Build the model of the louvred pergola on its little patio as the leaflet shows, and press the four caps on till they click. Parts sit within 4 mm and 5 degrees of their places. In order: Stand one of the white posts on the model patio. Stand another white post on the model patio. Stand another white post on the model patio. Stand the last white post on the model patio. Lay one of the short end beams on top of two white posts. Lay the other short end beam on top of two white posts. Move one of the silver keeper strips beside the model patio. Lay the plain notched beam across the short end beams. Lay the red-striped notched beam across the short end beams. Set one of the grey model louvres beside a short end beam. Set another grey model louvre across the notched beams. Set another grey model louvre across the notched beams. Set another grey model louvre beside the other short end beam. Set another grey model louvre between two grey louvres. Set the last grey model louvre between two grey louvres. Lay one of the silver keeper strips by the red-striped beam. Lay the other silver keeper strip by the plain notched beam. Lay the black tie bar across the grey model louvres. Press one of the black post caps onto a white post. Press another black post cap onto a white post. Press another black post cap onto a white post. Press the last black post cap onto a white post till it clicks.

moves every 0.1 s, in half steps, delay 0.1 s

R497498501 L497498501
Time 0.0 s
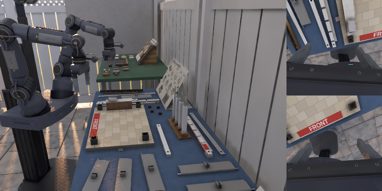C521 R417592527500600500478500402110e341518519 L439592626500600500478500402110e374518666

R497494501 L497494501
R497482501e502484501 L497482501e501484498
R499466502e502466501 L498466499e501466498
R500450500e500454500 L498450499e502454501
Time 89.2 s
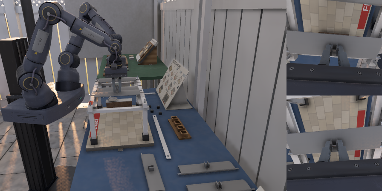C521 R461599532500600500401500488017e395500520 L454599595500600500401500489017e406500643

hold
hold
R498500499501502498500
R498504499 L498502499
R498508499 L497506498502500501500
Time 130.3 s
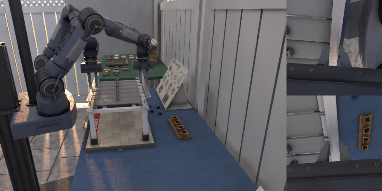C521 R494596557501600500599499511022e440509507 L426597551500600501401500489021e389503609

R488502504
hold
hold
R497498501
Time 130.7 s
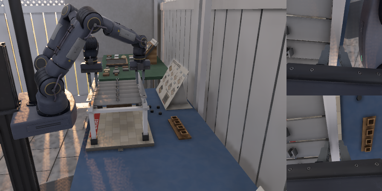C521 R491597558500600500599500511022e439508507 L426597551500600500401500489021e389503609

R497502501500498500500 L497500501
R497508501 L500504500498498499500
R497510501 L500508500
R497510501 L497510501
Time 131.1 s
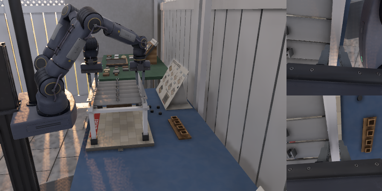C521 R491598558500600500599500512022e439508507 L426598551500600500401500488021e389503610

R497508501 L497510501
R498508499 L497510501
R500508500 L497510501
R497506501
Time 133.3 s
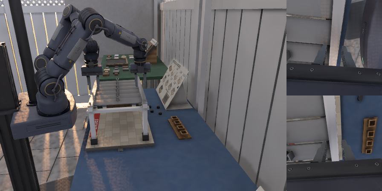C521 R491599559500600500599500512035e440509508 L426600551500600500401500488034e389503610

R564512564500490500500 L468468609500486500500
R559538565500490500500 L462474626500482500500
R540566561500492500500 L458482633500480500500
R520582556501494498500 L459488636502478501500
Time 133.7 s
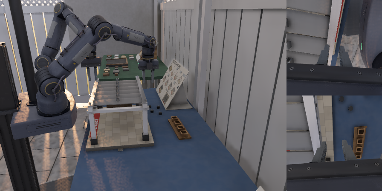C521 R504600570499600500598501518038e449519519 L421593571500600499402500479023e371498621

R507576544501496498500 L461500635502474501500
R503556530 L466514636502472501500
R501530514 L473540631502474501500
L482564620502478501500
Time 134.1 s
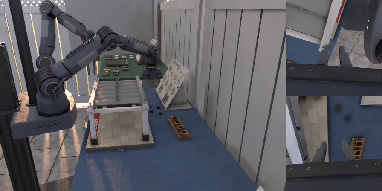C521 R507615580499600500598501522038e454531528 L413593600500600499407500462023e349496625

L492582603502482501500
L500588586502484501500
L503576562501490498500
L502556543501494498500
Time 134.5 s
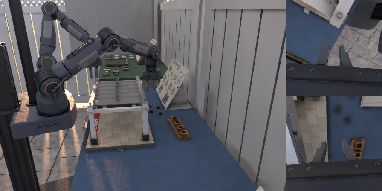C521 R507617581500600500598500521038e454531528 L412608622500600499414499450023e353498630

L502530520
L501510505
R498498499500498500500
hold
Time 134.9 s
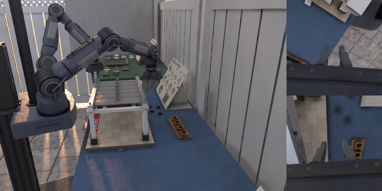C521 R507616581500600500598500521038e454531528 L412616628500600499415500447023e358501634

R498500499
hold
hold
R499498495 L500498496
hold
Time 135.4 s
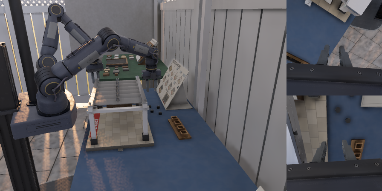C521 R507617581500600500597500522038e454531528 L412616628500600500415500447023e358501634

L500498496
R499500497
hold
hold
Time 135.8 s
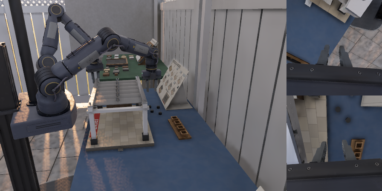C521 R507617580500600500597500522038e454531528 L412616627500600500415500447023e358501634

R498498499 B502503496
B508511483
B516523465
B524533448
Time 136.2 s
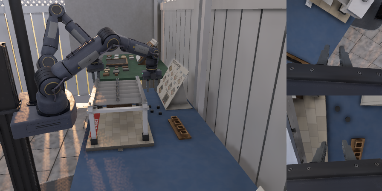C521 R508616579500600500598500521038e455531528 L414616627500600500414500449023e360501635

B529540438
B531542434
B530541436
B525535445
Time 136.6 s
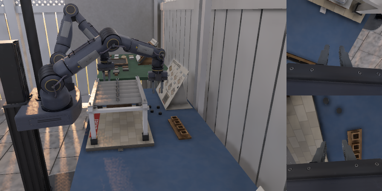C521 R517617572500600500600500504038e456532530 L433616635500600500407500464023e380501651

B518526459
B510514477
hold
hold
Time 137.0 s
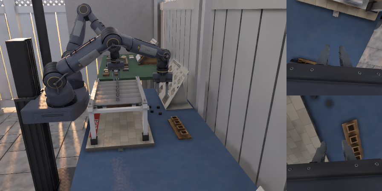C521 R523617565500600500600500492038e456531531 L447616638500600499403500476023e396501661

hold
hold
hold
hold
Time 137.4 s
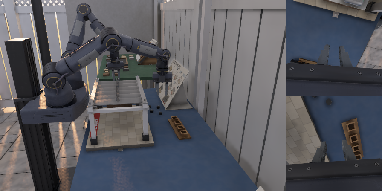C521 R522617564500600500600500492038e456531531 L446616638500600500403500476023e396501660

hold
R497522521500496500500 L498510527500482500500
R496548546500490500500 L498524557500462500500
R491576574500484500500 L500538591500440500500
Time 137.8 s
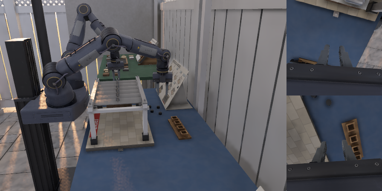C521 R522618566500600500600500493038e457532532 L447617639500600500404500472023e397501661

R493590586500482500500 L500546609500428500500
R490598587500480500500 L498550617500420500500
R492594579501482498500 L499550616500420500500
R493574554501488498500 L500550614503422499500
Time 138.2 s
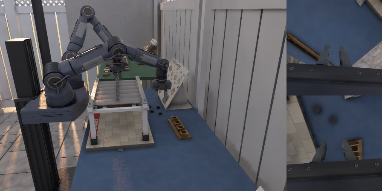C521 R521636582499600500600501505038e461546543 L447626660500600499428499430023e400505666

R495556532501492498500 L498554617503422499500
R497528512501496498500 L498556613502426501500
R499510502 L500554602500434500500
L500546574501452498500
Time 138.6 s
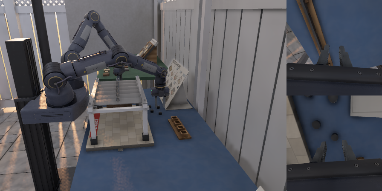C521 R521648590500600500599500512038e463555550 L447637685500600499476499403023e406513673

L499536548501470498500
L498520522502484501500
L499508506
L499498497
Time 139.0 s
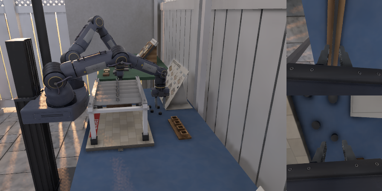C521 R521648590500600500599500512038e463556550 L447646697500600499502499400023e410520679

hold
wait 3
L499496497
hold
hold
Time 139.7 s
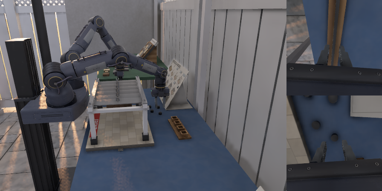C521 R521648590500600500599500512038e463556550 L448646697500600500502500400023e410520679

hold
R498524499 L497528498501500498500
R500548500 L497556498
R500558500 L497564498
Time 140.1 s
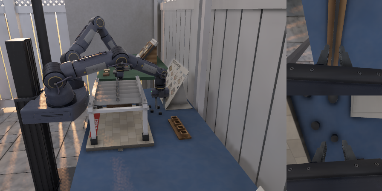C521 R521652590500600500599500512038e463557550 L447649696500600500502500400023e411521679

R500542500500500500462 L498546499500500500476
R498524496 L498524499
L498510499
R499500497
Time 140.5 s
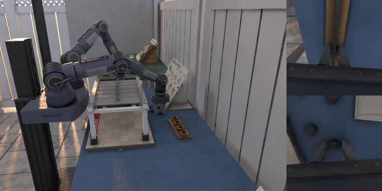C521 R521660591499600500599501512034e464564551 L448658696500600500502500400011e416528682

R498498499
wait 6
L497500498
hold
hold
R498474499 L498476499
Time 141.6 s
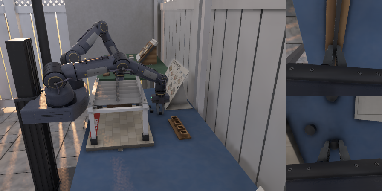C521 R521660591499600500599501512021e464564552 L447658696500600500502500400007e416528682

R498450496 L498452496
R496432491 L501432487501502498500
R493432477 L501428470503506499500
R491420453 L505416445504514500500
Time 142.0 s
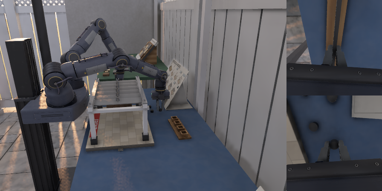C521 R521652590500600500599500512021e463558550 L447650696500600500501500400007e412523680

R487406425 L507402422504520500500
R482398405 L509394407505524499500
R479402402 L509400407505524499500
R479402399500502500500 L511402404505526499500
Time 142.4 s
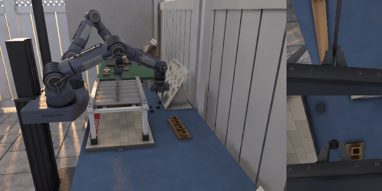C521 R519634577500600500599500511021e460539538 L449632682501600504489504401007e405508668

R479404394 L511402399505526499500
R477410391500504500500 L510406397505528499500
R475414390499506502500 L511412395507530500500
R472418383 L513416389505532499500
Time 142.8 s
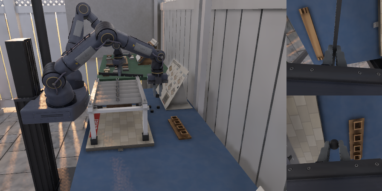C521 R514615556500600501599500510021e451523522 L451612662503600508471508405007e393499658

R466430385 L513424389505534499500
R461440379 L514430383507536497500
R455450376 L514438375508538495500
R453466379500496500500 L512452370506540494500
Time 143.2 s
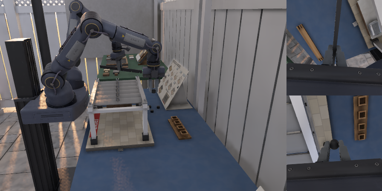C521 R508600532500600500600500508021e438512508 L454596639507599511449513415007e387495653

R454478386500494500500 L513464366506542494500
R461494414500494500500 L513480366506544494500
R471504439 L510490362504544493500
R484508472 L507500362504544493500
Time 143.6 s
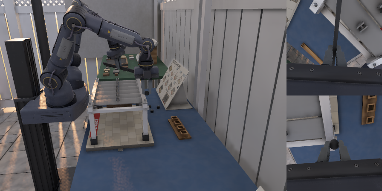C521 R498595510500600501599500511021e427507498 L456588611515598513427520435007e393495648

R494502490 L506508361503544490500
L505514363503544490500e567516435
L505516363503544490500
L502518371502540492500
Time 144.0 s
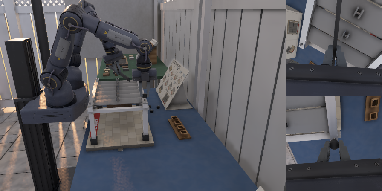C521 R497596506500600500599500511021e425506497 L457589583524596511412526461007e406497635

L501522382501536491500
L501524412500528493500
L502524443499520495500
L500514472
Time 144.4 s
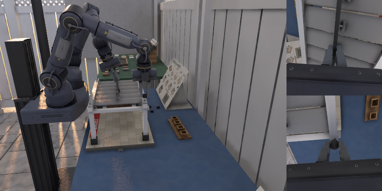C521 R497596505500600500599500511021e425506497 L458594558531595505406532486007e415501620

hold
L499498502500500500500
hold
hold
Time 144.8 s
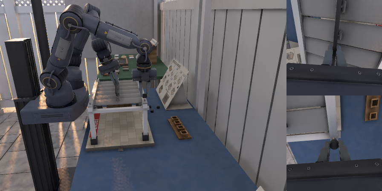C521 R497596506500600500599500511021e425506497 L458596555533594503406533489007e417502617

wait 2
R498498503 L497498505
R497498505
L497498505
L498498503
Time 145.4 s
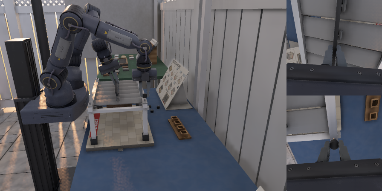C521 R497596506500600501599500511021e425506497 L458596555532595504406533489007e417502618

hold
hold
L499500502
L501506503
L500510504
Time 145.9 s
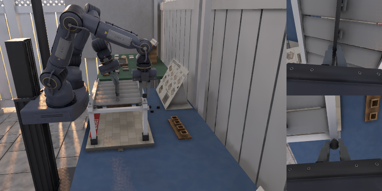C521 R497596506500600501599500511021e425506497 L458596555532595504406533489007e417502618

L500510504
L498508503
L495506501
L493504500
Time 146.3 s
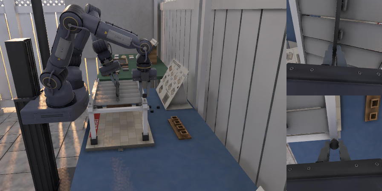C521 R497596506500600501599500511021e425506497 L459598556532595504406533489007e418503617

L493502500
L497502501
L499502502499500506500
L499502502498500515500
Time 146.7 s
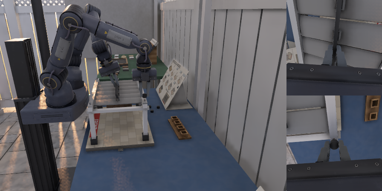C521 R497596506500600501599500511021e425506497 L458599555532595504406533489007e418503617

L499500502497500521500
L499500502496500523500
L499498502496500523500
L498500503497500524500
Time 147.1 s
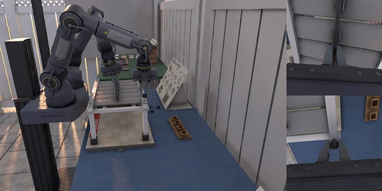C521 R497596506500600501599500511021e425506497 L458600555520598502403520489007e422506619

L499500502498500522500
L499500502497500521500
L497502501498500515500
L496506502
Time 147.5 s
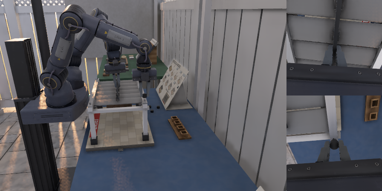C521 R497596506500600501599500511021e425506497 L458600555503600500401503489007e427510621

L497506501
hold
hold
L498502503
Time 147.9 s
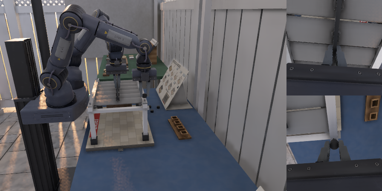C521 R497596506500600501599500511021e425506497 L458601555500600500401500489007e429511621

L498504503500500500517
L496504502
L497502501
hold
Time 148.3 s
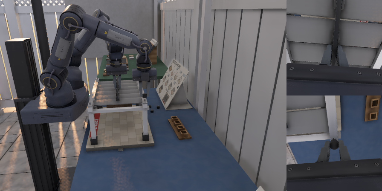C521 R497596506500600501599500511021e425506497 L458602555500600500401500489020e429511621

hold
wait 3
L499474502
L501450503500500500514
L512446512
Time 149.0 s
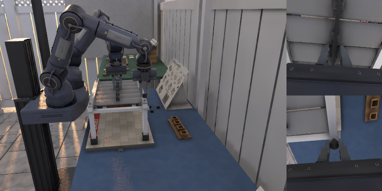C521 R497596506500600501599500511021e425506497 L459601555500600500401500489024e429511621

L528462524
L558474546
L583484564
L601494577
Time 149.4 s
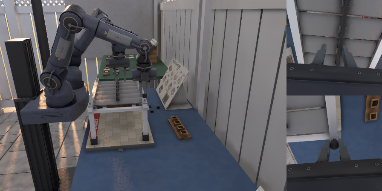C521 R497596506500600501599500511021e425506497 L465592560500600500401500489038e428510625

L603502580
L601512584e537540531
L595520582
L591534585498500499500
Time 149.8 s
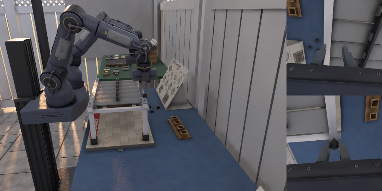C521 R497596506500600501599500511021e425506497 L486592575500600500401500489038e434516631

L586548586
L575568584
L562584579
L549596571
